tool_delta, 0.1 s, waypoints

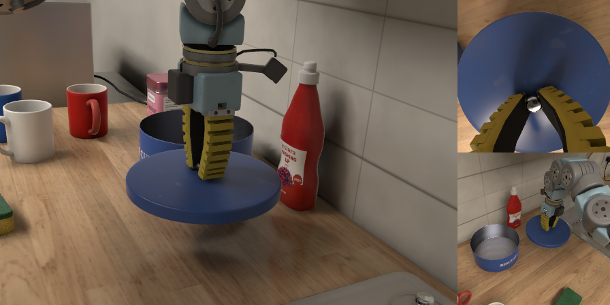R -16 266 620, 0 100 1, 45 1 -89, 13. Camera 370, 2 36 93, 100 -6 0

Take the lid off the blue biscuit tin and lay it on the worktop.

R491523546499500500488
